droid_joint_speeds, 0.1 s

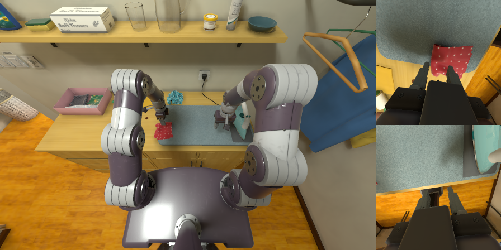R joints -1 11 25 111 -1 33 -1, 392 -187 1071, 0 0 -100, 3 -100 0, 46. L joints -3 44 8 96 0 31 -86, 493 163 987, 1 0 -100, -100 -1 -1, 46. Torso joints 816. Base. Head 0 57. Camera 13 0 1679, 54 0 -84, 0 -100 0

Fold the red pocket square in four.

[0.00, 0.02, 0.00, -0.02, 0.00, 0.01, 0.00, 0.51, 0.04, 0.38, -0.06, -0.39, 0.01, 0.16, -0.05, 0.55, -0.001, 0.000, 0.000, 0.00, 0.00, 0.00]
